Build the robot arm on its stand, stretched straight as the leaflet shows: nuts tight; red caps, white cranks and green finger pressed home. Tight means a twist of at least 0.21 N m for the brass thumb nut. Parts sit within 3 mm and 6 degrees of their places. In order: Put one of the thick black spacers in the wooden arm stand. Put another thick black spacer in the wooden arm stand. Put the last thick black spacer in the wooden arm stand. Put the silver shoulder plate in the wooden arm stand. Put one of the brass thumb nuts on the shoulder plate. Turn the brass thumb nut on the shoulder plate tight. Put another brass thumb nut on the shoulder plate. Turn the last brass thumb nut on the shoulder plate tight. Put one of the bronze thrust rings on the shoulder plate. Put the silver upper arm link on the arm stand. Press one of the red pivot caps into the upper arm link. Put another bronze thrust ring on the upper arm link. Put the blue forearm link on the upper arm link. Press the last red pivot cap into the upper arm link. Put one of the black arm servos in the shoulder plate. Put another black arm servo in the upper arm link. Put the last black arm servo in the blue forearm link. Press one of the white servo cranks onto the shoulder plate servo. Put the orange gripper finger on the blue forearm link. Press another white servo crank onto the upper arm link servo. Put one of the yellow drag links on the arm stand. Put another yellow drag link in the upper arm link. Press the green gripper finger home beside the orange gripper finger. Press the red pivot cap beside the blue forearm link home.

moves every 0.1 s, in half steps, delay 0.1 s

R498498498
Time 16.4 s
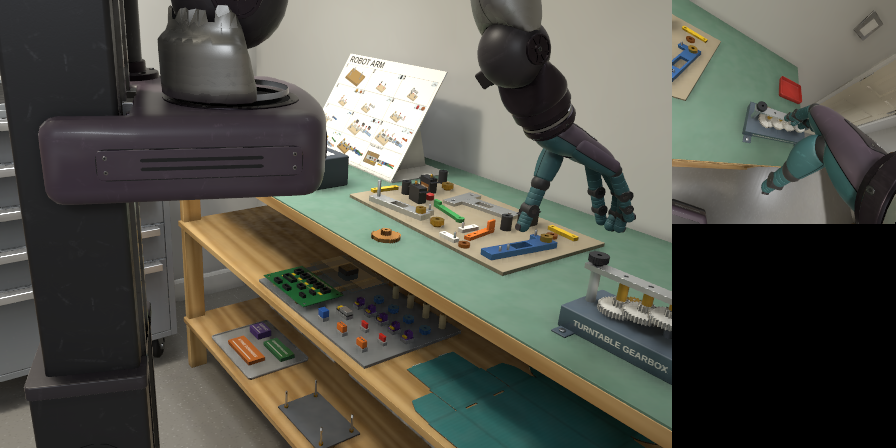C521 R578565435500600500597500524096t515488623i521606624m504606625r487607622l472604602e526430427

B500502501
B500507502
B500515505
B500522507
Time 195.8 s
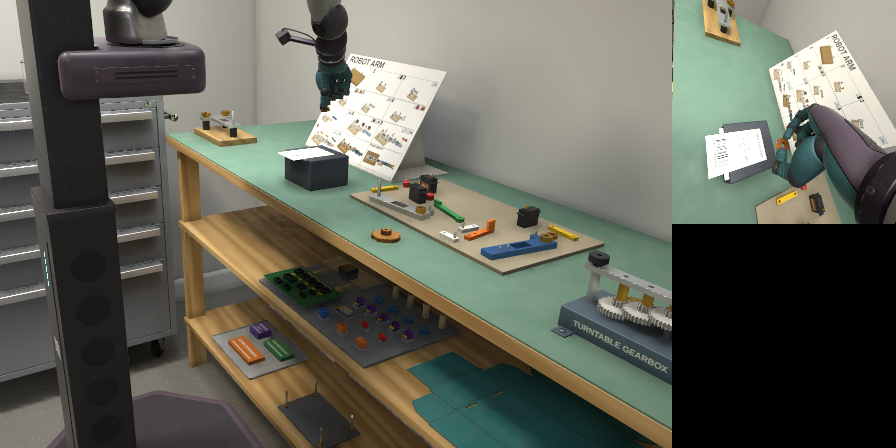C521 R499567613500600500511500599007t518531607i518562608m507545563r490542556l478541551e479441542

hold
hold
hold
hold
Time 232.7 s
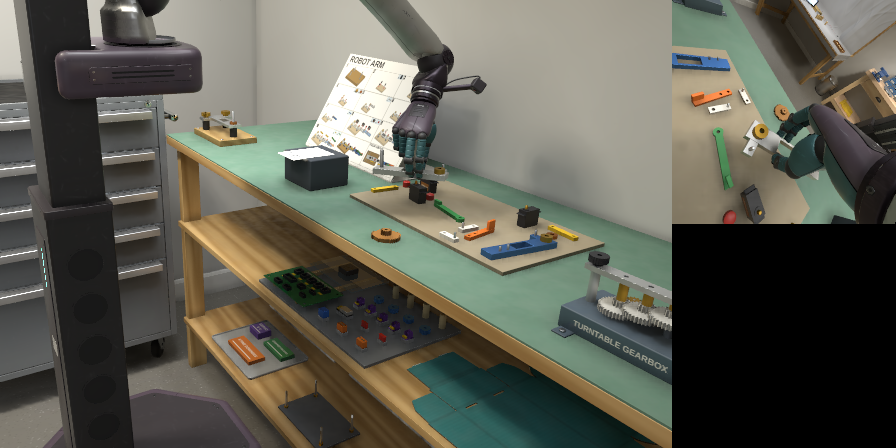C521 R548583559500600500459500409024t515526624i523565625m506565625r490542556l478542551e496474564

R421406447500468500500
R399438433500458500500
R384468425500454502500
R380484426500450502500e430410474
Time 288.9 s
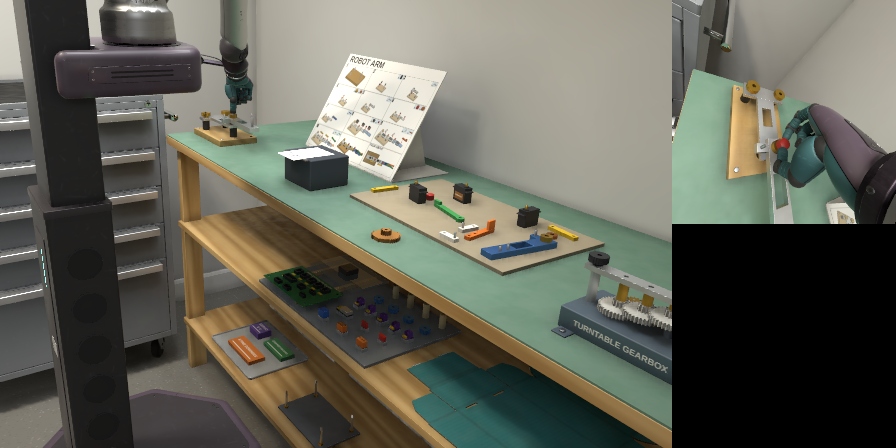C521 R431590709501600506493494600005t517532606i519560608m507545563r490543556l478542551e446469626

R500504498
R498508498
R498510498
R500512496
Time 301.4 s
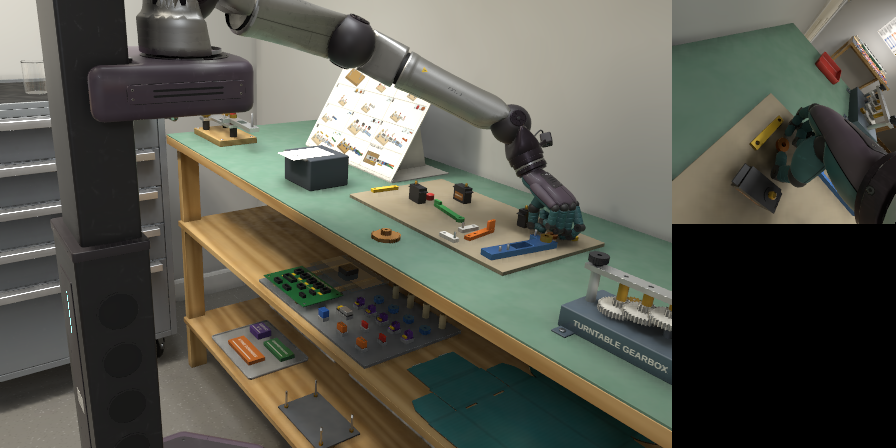C521 R612610531500600500570500428013t517527606i517567608m507543574r490540566l479539559e510523560

Ri501495500
Ri501495500
Rt501502500i501495500
Rt500499499i500499499
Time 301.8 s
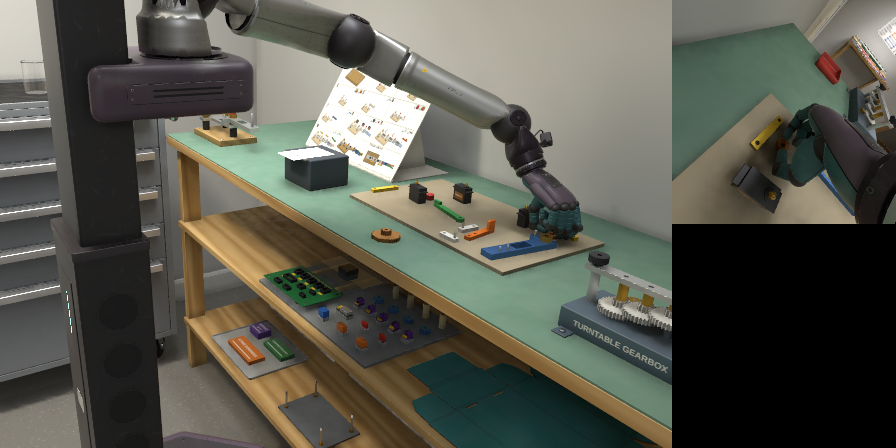C521 R612610531500600500570500428008t517529606i518561608m507543574r490540566l479539559e510523560

R498500500t500502499i500498498m500500499r500500499l500501499
Ri500497498m500500497r500500497l500500498
Rt501504499i501496499l500500497
Rt501504499i501495498m500500497r500500497l500500497
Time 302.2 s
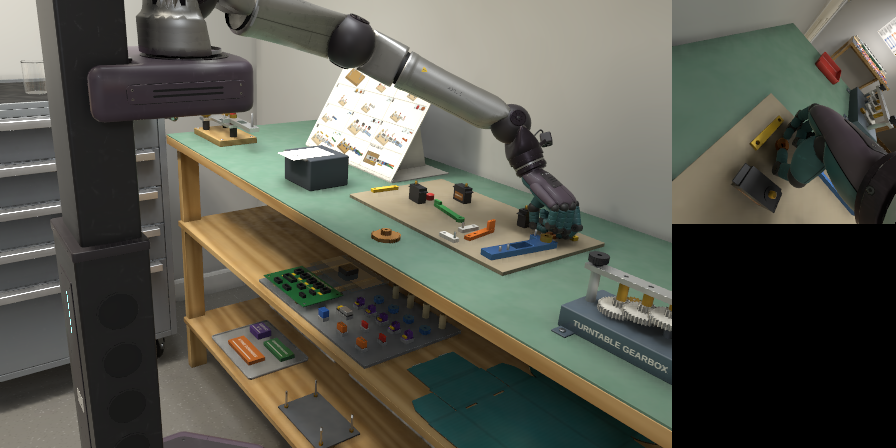C521 R612610531500600500570500428007t517530606i518562608m507544572r490540564l479539558e510523560

Ri501494497m500500497r500500497
Rt500505498i501492497m500500497r500500497l501501498
Rm500500497r500500497l501501498
R500498498
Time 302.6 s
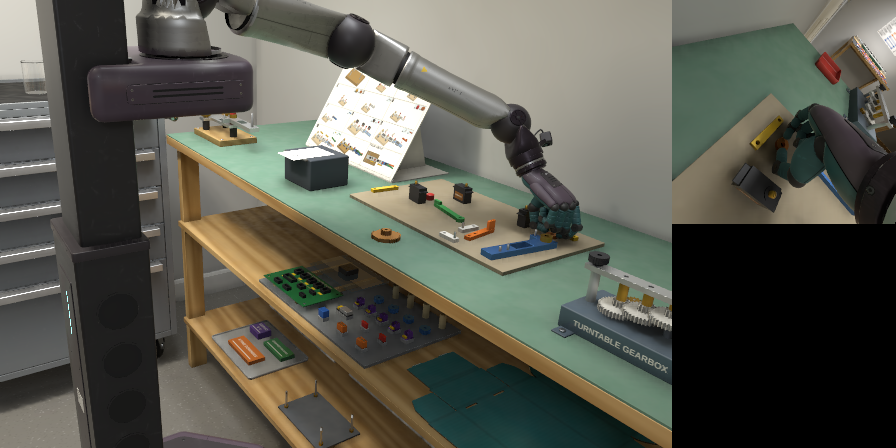C521 R612610531500600500570500428007t518531606i518562608m507544568r490540560l479540555e510523560

R500484498m500500497r500501498l500501498
R500464498
R498428498
R498396498m500501498r499501498l500501498e490438531
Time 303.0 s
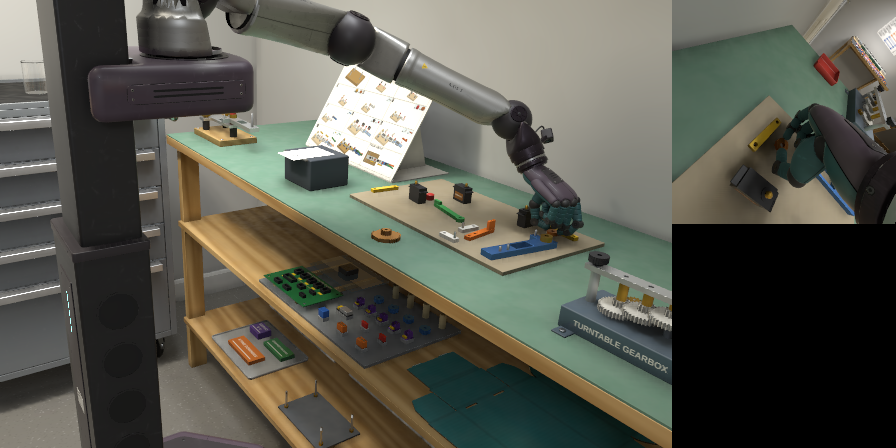C521 R612607531500600500570500428007t518531607i518561609m507544565r491541558l479541552e510522561

R498372498
R496360500
R487358510500494500500m500501499r500502499
R472364521500486500500
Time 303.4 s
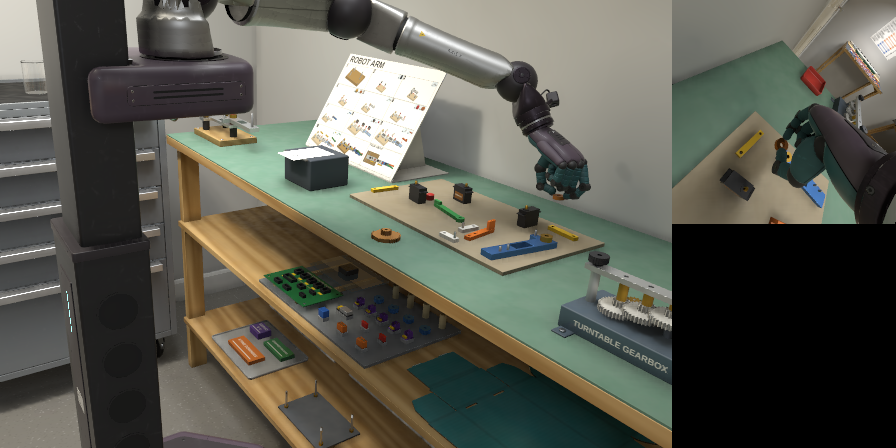C521 R612587531500600500570500428007t518531607i518561608m507545563r490542556l478542551e508510566

R451386542500474500500e442398553
R431414561500462500500e426398557
R414448575500456500500e420404554
R409474581500452500500e422404541
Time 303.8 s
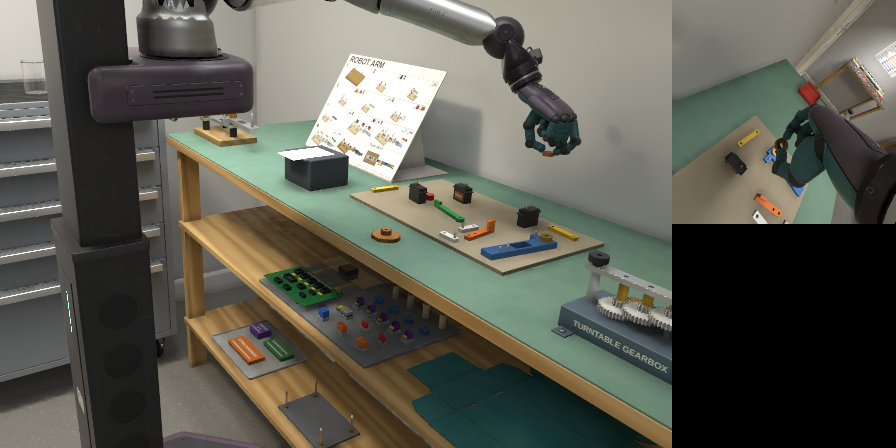C521 R605569539501600500580500440008t518531607i518561608m507545563r490543556l478542551e500493574

R407490581500450502500e427404527
R407498581500450502500
R407500581500450502500
R407500581500450500500
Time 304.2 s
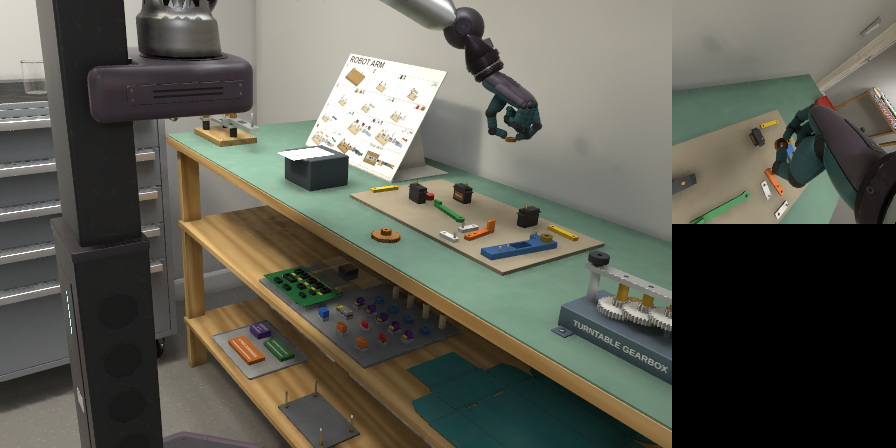C521 R590567552500600501593500464008t518531607i518561608m507545563r490543556l478542551e488477579

R407498581500450500500
R407498581500450500500
R407498581500450502500t499506497
R407500581500450502500
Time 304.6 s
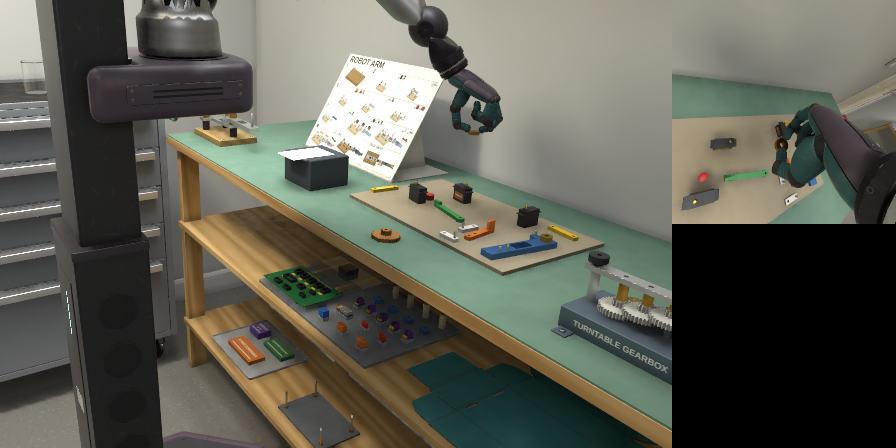C521 R575567566500600500600500491008t518531607i518561608m507545563r490543556l478542551e482459574

R407498581502448500500
R407496581502448500500
R409492583502448500500
R409492585502448500500
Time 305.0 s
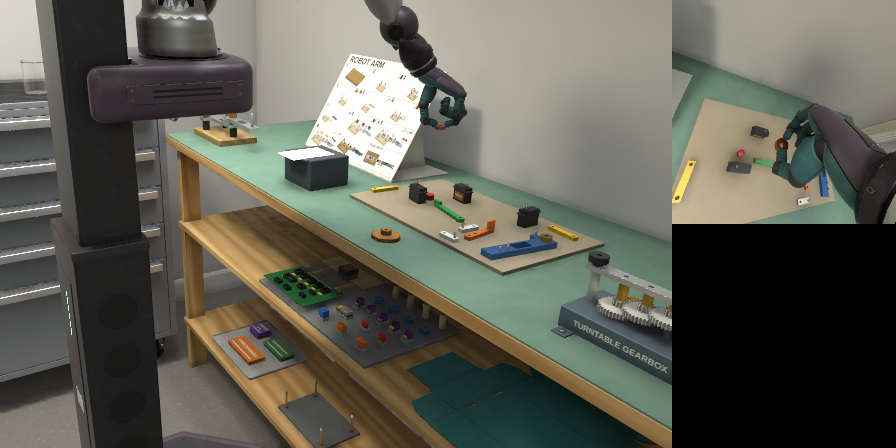C521 R560568579500600500598500519008t518531607i518561609m507545563r490543556l478542551e485444559

R407496585502450500500
R407496585502450500500
R407498583502450500500
R407498583502450500500
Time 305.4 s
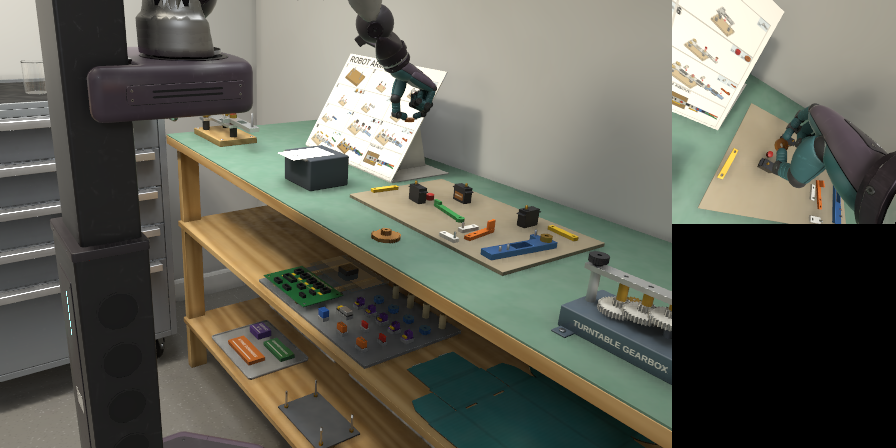C521 R545567594500600500589500546008t518531607i518561609m507545563r490543556l478542551e488439550

R407498581502450502500
R409498581502450502500
R409498581502450502500
R409498581502450500500
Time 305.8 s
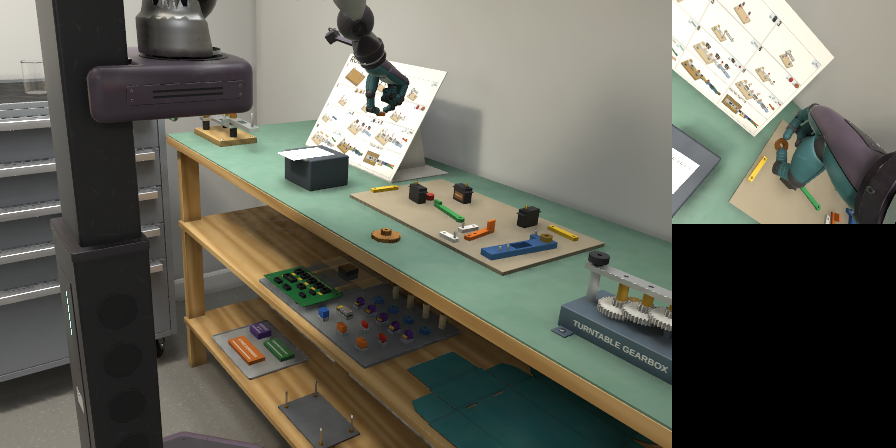C521 R530567607500600501572500569008t518531607i518561609m507545563r490543556l478542551e489439548

R407498581502450500500
R407498581502450500500
R407498581500450500500
R409498581500450500500
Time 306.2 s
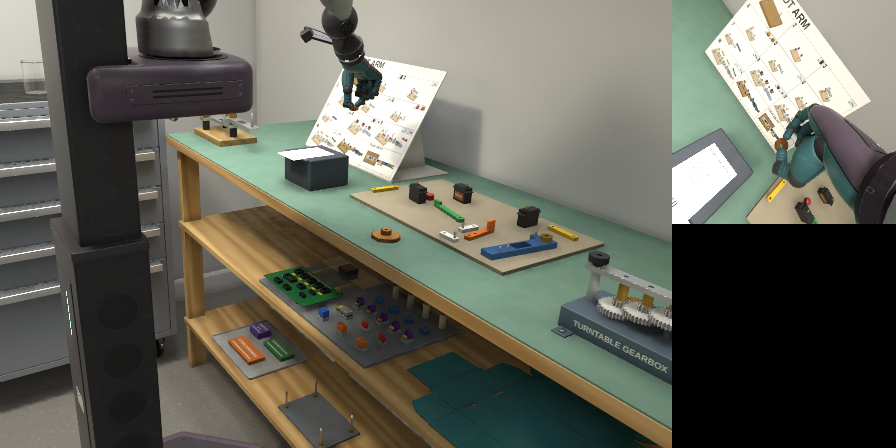C521 R515567621500600501550499587008t518531607i518561609m507545563r490543556l478542551e489440550

R407498581502450500500
R409498581502450500500
R407498580502450502500
R409498581502450500500
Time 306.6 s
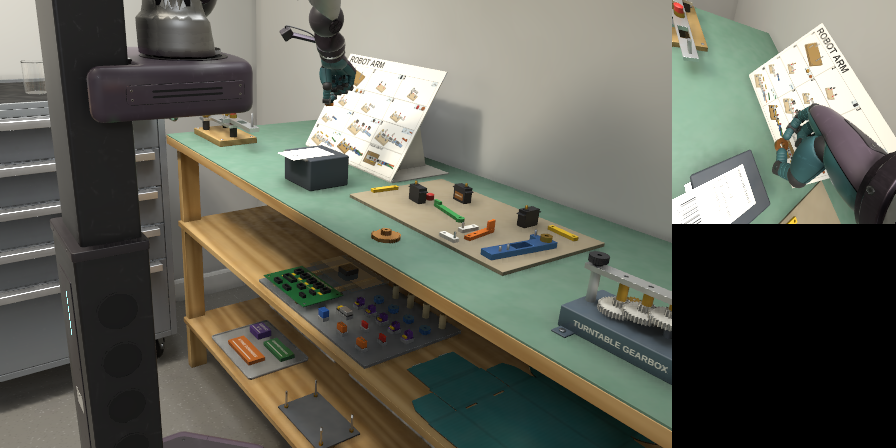C521 R500567635500600501523499597008t518531607i518561609m507545563r490543556l478542551e489443555

R409498581502450500500
R409498581502450500500
R407498580500450500500e491540547
R409496579500450500500e486542550
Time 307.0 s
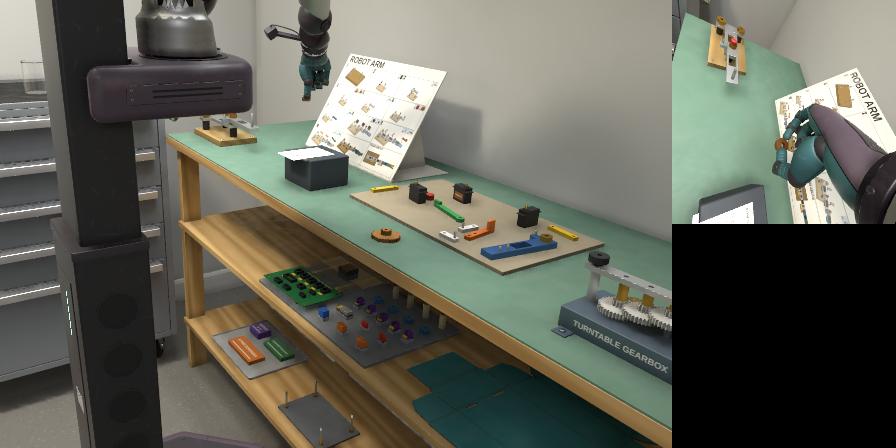C521 R486567649500600501495499600008t518531607i518561609m507545563r490543556l478542551e489449561

R407496581502450500500e482546552
R409498581502450500500e480554555
R407498581502450502500e479560557
R409498581502450500500
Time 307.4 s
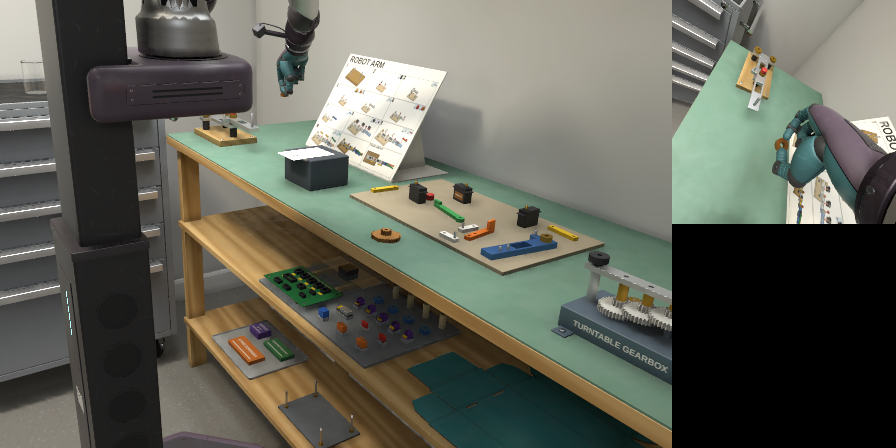C521 R471567663500600501467499595008t518531607i518561609m507545563r490543556l478542551e486456570

R409500579502450500500
R409506579502450500500
R416530572502454500500
R427554563502460500500
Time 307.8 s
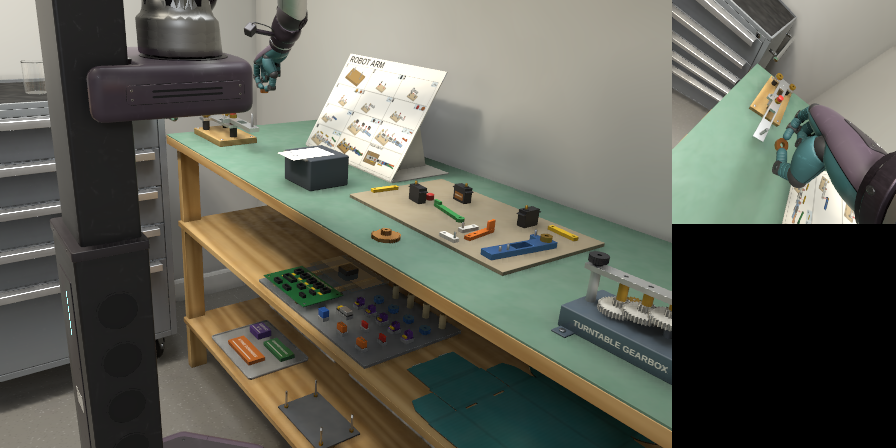C521 R456568676499600501442499581008t518531607i518561609m507545563r490543556l478542551e481467579

R451574542500474500500t499505497
R474576519500486500500
R491556505
hold
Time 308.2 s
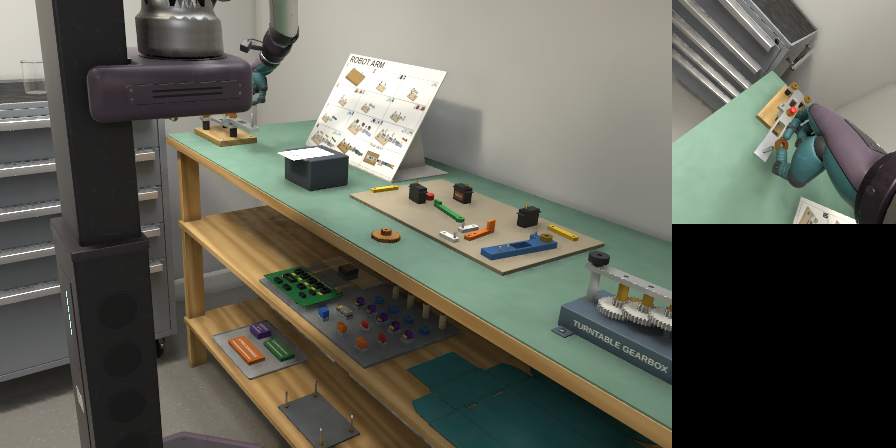C521 R448579683500600500431499572008t517531607i518561609m507545563r490543556l478542551e475483588

hold
hold
hold
hold
R500504496498500500500
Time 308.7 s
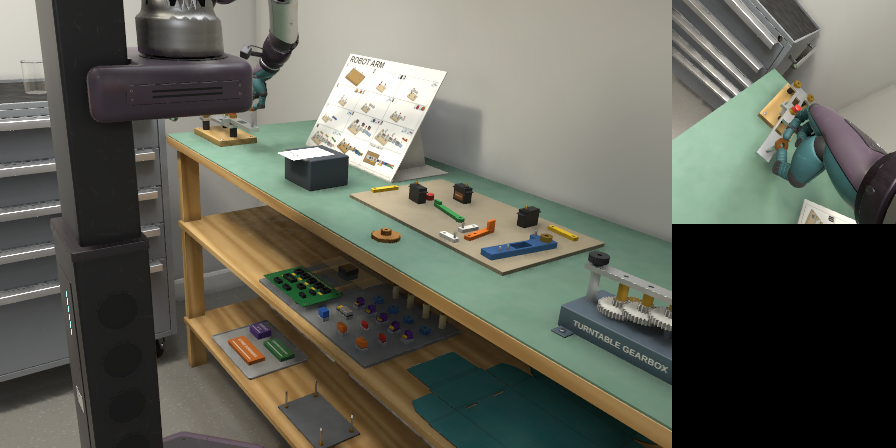C521 R448582684499600501430499572008t517531607i518561609m507545563r490543556l478542551e475486589

R500510496
R498512496496500500500
R500510498
R500508498
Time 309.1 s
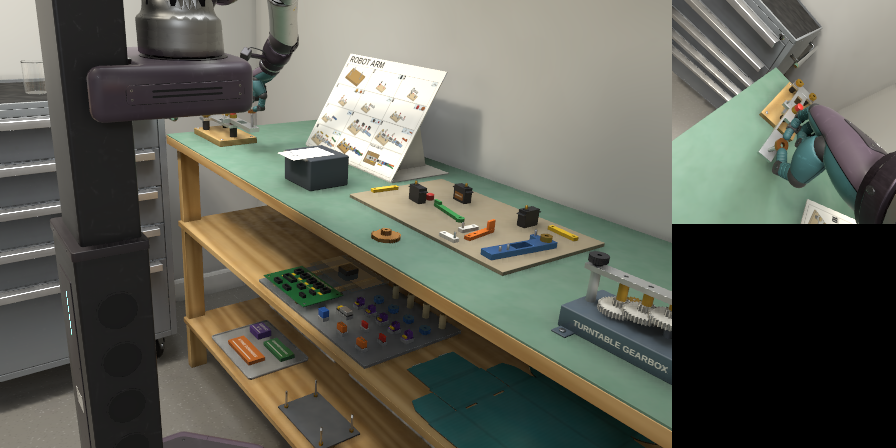C521 R448583683499600499430500572008t517531607i518561609m507545563r490543556l478542551e475488589

R500508498
R500508496
R500508496
R498508498
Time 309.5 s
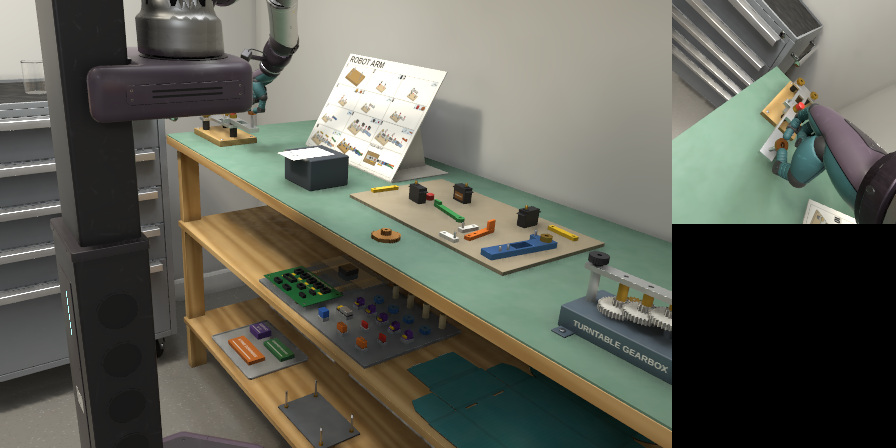C521 R448585683499600499430500572008t517531607i518561609m507545563r490543556l478542551e474489589

hold
hold
hold
R500502498502500500500
R500508498
